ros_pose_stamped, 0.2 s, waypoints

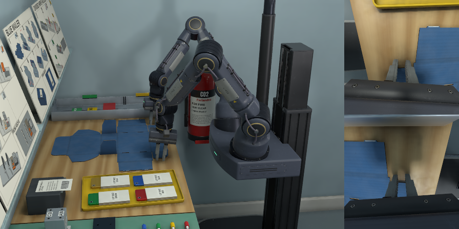R 412 -278 794, 12 -1 -99, -99 -9 -12, 16. L 417 92 794, 12 1 -99, 99 -11 11, 16. Base. Camera 586 1734 1641, -12 -92 -37, -99 13 0
right_pose: {position: {x: 0.4117, y: -0.2784, z: 0.7942}, orientation: {x: -0.737, y: 0.673, z: -0.048, w: 0.035}}
right_gripper: {position: 0.0156}
left_pose: {position: {x: 0.4168, y: 0.0922, z: 0.7942}, orientation: {x: 0.743, y: 0.666, z: 0.047, w: 0.035}}
left_gripper: {position: 0.0159}
base: {forward: 0.0000, left: 0.0000, turn_left: 0.000}

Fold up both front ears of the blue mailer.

right_pose: {position: {x: 0.4111, y: -0.2742, z: 0.7946}, orientation: {x: -0.718, y: 0.689, z: -0.071, w: 0.064}}
right_gripper: {position: 0.0157}
left_pose: {position: {x: 0.4157, y: 0.0873, z: 0.7951}, orientation: {x: 0.727, y: 0.681, z: 0.068, w: 0.064}}
left_gripper: {position: 0.0162}
base: {forward: 0.0001, left: 0.0000, turn_left: 0.000}
